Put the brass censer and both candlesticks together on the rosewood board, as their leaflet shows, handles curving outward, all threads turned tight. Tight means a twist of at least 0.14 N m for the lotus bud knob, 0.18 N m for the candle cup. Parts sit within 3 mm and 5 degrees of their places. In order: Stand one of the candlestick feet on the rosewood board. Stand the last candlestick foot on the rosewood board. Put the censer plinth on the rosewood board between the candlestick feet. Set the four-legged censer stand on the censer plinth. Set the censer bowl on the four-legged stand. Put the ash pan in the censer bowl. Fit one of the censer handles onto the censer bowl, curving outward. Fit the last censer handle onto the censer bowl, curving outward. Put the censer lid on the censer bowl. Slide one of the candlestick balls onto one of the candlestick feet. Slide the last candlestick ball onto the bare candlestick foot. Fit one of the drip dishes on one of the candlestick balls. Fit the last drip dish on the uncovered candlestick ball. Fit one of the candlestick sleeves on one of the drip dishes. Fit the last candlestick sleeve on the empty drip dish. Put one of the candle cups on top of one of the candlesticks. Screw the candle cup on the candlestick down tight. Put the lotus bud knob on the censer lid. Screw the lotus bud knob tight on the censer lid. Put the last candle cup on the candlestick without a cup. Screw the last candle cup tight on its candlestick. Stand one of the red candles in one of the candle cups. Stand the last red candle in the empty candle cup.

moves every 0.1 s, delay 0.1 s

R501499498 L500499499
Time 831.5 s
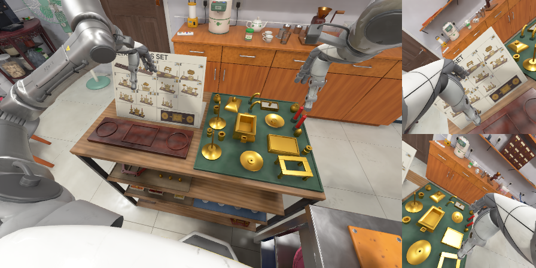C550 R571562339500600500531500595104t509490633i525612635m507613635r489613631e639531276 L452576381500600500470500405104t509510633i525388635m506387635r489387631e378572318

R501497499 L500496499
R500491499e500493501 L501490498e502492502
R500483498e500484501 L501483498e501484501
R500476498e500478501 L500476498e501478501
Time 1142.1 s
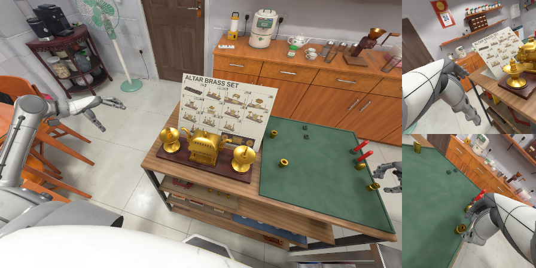C550 R675643309500600501513499599036t514525634i526577635m507577635r489544571e657541214 L409617370544589512445537426104t509510633i525388635m506387635r489387631e372609264

hold
hold
R499508499
R499516500
R499519500499501500500
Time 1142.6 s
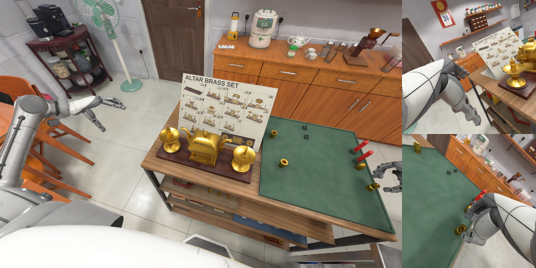C550 R674644309500600501513499599036t514525634i526577635m507577635r489544571e657542214 L410617370544589512445537426104t509510633i525388635m506387635r489387631e372609264

R500515499
R500513499
R500510499
R499506499
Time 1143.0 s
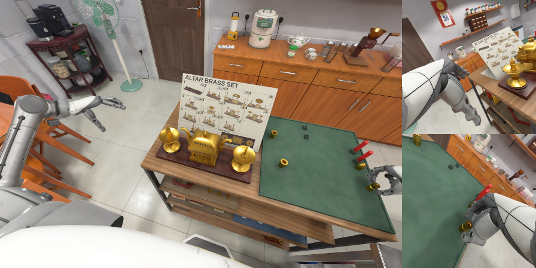C550 R674651309500600499514501599036t514525634i526577635m507577635r489544571e657548215 L409617370544589512444537426104t509510633i525388635m506387635r489387631e372609264

hold
R500500499
hold
hold
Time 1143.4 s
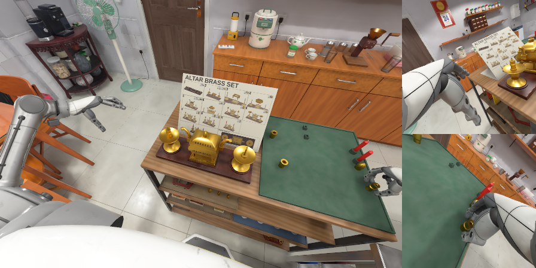C550 R674653309500600500514500599036t514525634i526577635m507577635r489544571e657549215 L409617370544589512445537426104t509510633i525388635m506387635r489387631e372609264

hold
Rt500503500i500497500m500497500
Rt501505500i500496500m500495500
Ri500496500
Rt501504500i500496500m500495500
Rt500503500i500496500m500495500
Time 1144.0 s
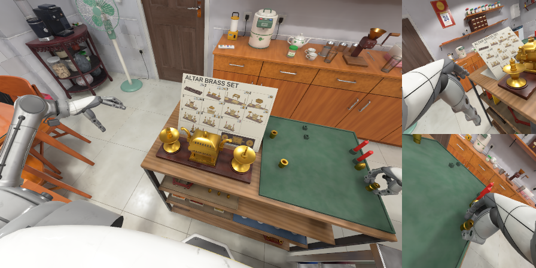C550 R674653309500600500514500599027t515529634i526573635m507572635r489544571e657550215 L409617370544589512445537426104t509510633i525388635m506387635r489387631e372609264

Rt500503500i500496500m500495500
Rt500503500i500496500m500495500
Rt500503500i500496500m500495500
Rt500498500i500496500m500495500
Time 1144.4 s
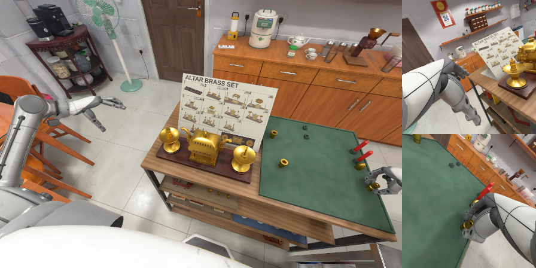C550 R674653309500600500514500599019t516532634i526568635m507566635r489544571e657550215 L409617370544589512445537426104t509510633i525388635m506387635r489387631e372609264

Ri500496500m500500499
Ri500496500m500501499
Ri500495500
Rt500503500i499499500m500499500
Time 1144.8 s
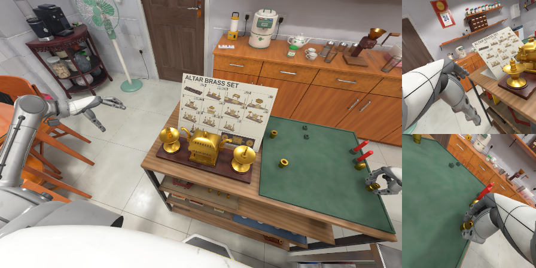C550 R674653309500600500514500599018t515530634i526563636m507565635r489544571e657550215 L409617370544589512445537426104t509510633i525388635m506387635r489387631e372609264

Rt501508499i499498499m500496499r500500498
Rt501509499r500500497
Rt500508498i499497498m500496498r500500497
Rt500509497i499496498m500495498r500500497
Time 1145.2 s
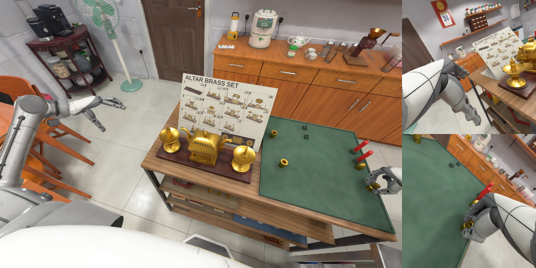C550 R674653309500600500514500599015t516532634i526563635m507565635r489544569e657550215 L409617370544589512445537426104t509510633i525388635m506387635r489387631e372609264

R499497499t500510497i499495498m500494498r500500497
R499494499t500510497r500500497
R500490499t500510498r500501497
R499486499t500510498r500501497
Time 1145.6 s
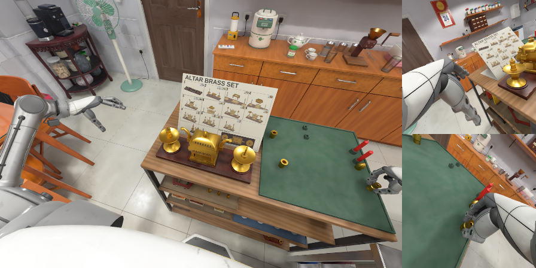C550 R674652309500600500514500599014t516533634i526562635m507564635r489544565e657549215 L409617370544589512444537426104t509510633i525388635m506387635r489387631e372609264

R499482499t500510498r500501497
R499482499t500510497r500501497
R499485499t500512496m499493497
R499490499t500514496i499494499r500501498
